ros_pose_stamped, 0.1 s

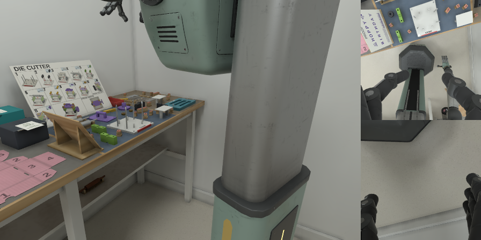R 151 -334 433, 1 -5 -100, 99 11 0, 126, tips 0 -75 145, 23 74 147, 0 74 147, -23 74 147. L 483 -33 1280, 0 0 -100, 0 -100 0, 48, tips 0 41 145, 23 -99 133, 0 -25 147, -23 -99 133. Base. Camera -311 407 1207, 71 -61 -34, -65 -76 2
right_pose: {position: {x: 0.1505, y: -0.3341, z: 0.4332}, orientation: {x: 0.668, y: 0.743, z: -0.017, w: 0.019}}
right_gripper: {position: 0.1261}
right_thumb: {thumb_x: 0.0000, thumb_y: -0.0754, thumb_z: 0.1451}
right_index: {index_x: 0.0230, index_y: 0.0737, index_z: 0.1467}
right_middle: {middle_x: 0.0000, middle_y: 0.0737, middle_z: 0.1467}
right_ring: {ring_x: -0.0230, ring_y: 0.0737, ring_z: 0.1467}
left_pose: {position: {x: 0.4828, y: -0.0334, z: 1.2798}, orientation: {x: -1.000, y: 0.000, z: 0.001, w: 0.001}}
left_gripper: {position: 0.0485}
left_thumb: {thumb_x: 0.0000, thumb_y: 0.0413, thumb_z: 0.1450}
left_index: {index_x: 0.0230, index_y: -0.0988, index_z: 0.1325}
left_middle: {middle_x: 0.0000, middle_y: -0.0248, middle_z: 0.1470}
left_ring: {ring_x: -0.0230, ring_y: -0.0988, ring_z: 0.1326}
base: {forward: 0.0000, left: 0.0000, turn_left: 0.000}

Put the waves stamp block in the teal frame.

right_thumb: {thumb_x: 0.0000, thumb_y: -0.0753, thumb_z: 0.1451}
right_index: {index_x: 0.0230, index_y: 0.0736, index_z: 0.1468}
right_middle: {middle_x: 0.0000, middle_y: 0.0736, middle_z: 0.1468}
right_ring: {ring_x: -0.0230, ring_y: 0.0736, ring_z: 0.1468}
left_pose: {position: {x: 0.4825, y: -0.0330, z: 1.2799}, orientation: {x: -1.000, y: 0.000, z: 0.001, w: 0.002}}
left_gripper: {position: 0.0347}
left_thumb: {thumb_x: 0.0000, thumb_y: 0.0303, thumb_z: 0.1450}
left_index: {index_x: 0.0230, index_y: -0.1022, index_z: 0.1293}
left_middle: {middle_x: 0.0000, middle_y: -0.0188, middle_z: 0.1470}
left_ring: {ring_x: -0.0230, ring_y: -0.1022, ring_z: 0.1293}
base: {forward: 0.0009, left: -0.0005, turn_left: -0.002}
